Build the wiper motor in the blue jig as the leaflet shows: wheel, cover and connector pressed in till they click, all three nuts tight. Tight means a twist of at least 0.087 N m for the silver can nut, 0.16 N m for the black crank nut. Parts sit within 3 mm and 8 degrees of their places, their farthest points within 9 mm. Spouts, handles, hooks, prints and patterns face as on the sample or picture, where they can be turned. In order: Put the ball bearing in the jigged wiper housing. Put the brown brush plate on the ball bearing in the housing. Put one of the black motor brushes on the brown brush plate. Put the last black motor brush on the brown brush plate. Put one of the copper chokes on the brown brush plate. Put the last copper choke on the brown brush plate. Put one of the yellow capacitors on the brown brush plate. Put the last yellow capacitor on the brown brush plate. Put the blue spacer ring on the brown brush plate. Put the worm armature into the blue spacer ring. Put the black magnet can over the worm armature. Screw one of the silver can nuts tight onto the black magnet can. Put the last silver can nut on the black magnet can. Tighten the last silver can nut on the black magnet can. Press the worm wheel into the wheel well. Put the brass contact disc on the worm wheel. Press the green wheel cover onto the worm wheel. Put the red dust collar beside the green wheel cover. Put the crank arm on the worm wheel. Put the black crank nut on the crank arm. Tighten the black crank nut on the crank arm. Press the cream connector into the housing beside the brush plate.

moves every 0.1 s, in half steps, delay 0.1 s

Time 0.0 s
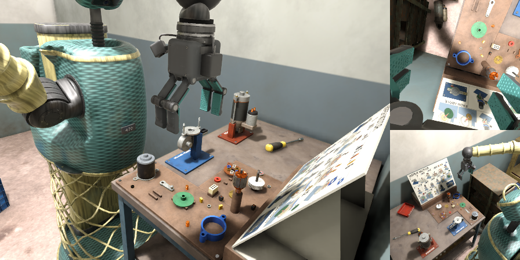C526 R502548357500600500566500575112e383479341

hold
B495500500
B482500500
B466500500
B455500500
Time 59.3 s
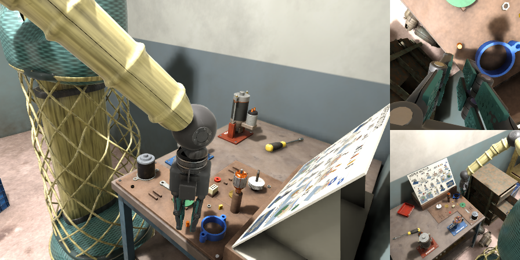C526 R503610353499600500599501490019e421469331

hold
hold
hold
R498504510
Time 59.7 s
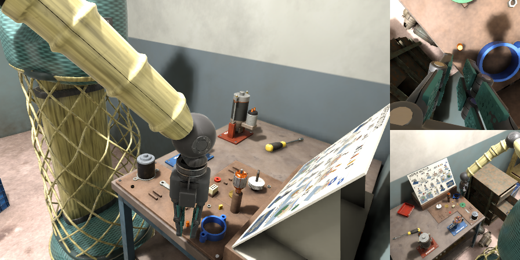C526 R503612353499600500599501490019e421469331

R497510518
R497518516
R500522510
R501520504
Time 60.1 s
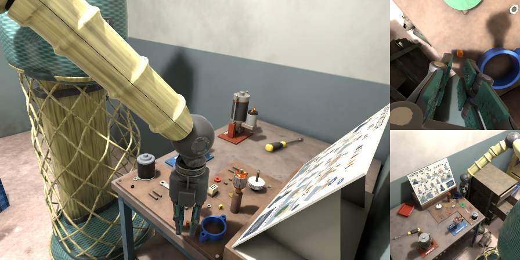C526 R503615356499600499599501489019e423471332

R500512502
hold
hold
R500498502500500500488
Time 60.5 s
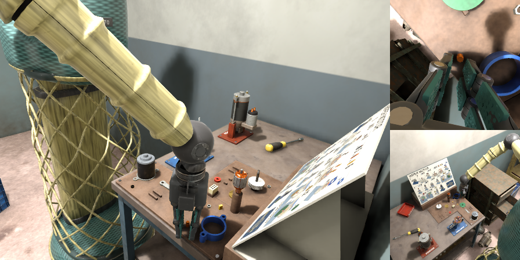C526 R503617356499600499599501490019e423472332

hold
R500500500
hold
hold
R500500500500500500497
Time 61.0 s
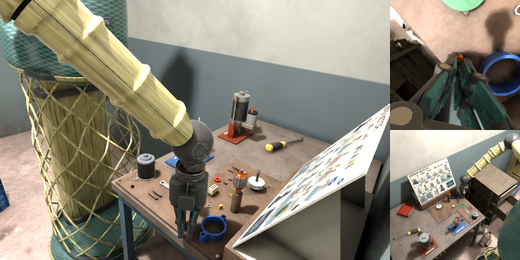C526 R502617356499600500599501489008e423472332

hold
hold
R502484502
R501466506500498500500
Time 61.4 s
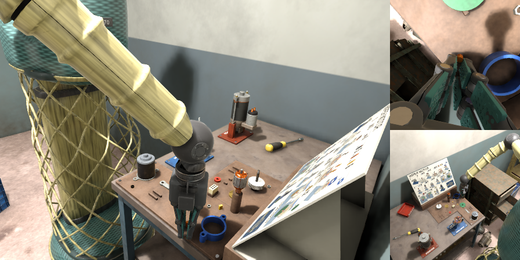C526 R502616356499600500599501489008e423471332

R502446523500488500500
R502436545500476500500e501448508
R506442572500464500500
R506454592500452500500
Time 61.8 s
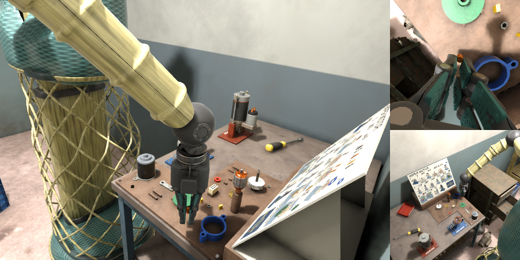C526 R503605363500600500600500502008e423462334

R507458609500444500500
R508456619500438502500
R509456625500434502500
R508454627502434500500
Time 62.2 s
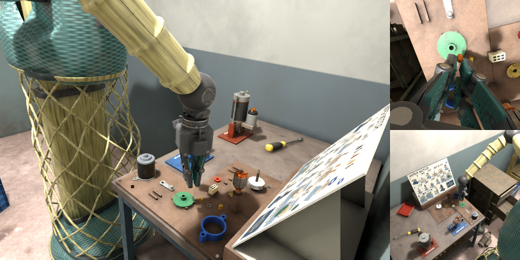C526 R505596387500600499590501544008e433455341

R508454627502436500500
R507454625500436500500
R509454623500434500500
R509454623500434502500
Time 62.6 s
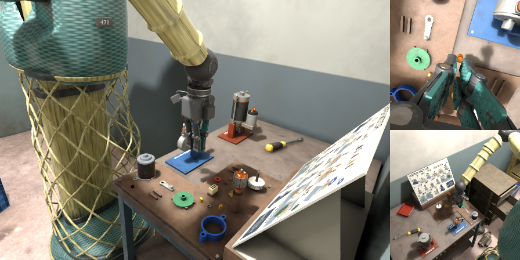C526 R507586413500600499559501581008e444449351

R507456621502438502500
R507460613502442500500
R506474596502450500500
R505492576500460500500
